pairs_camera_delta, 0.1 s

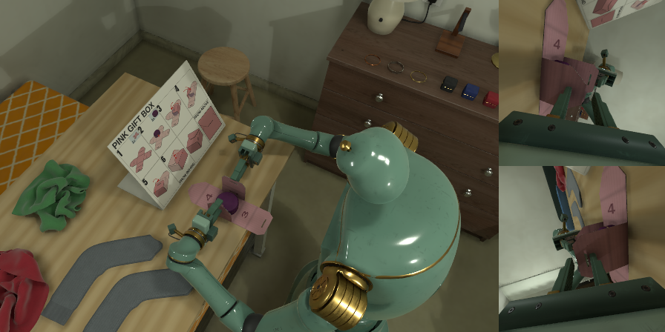R -46 41 1320, -45 84 -30, 6 36 93, 30. L -99 131 1273, 44 -60 67, 13 -69 -71, 39. Base. Camera 1226, 4 -55 -84

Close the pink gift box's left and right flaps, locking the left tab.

R: position x=+0 y=+0 z=+0 | L: position x=+0 y=+0 z=+0 grip=-18 | base forward=+0 left=+0 turn_left=+0.0
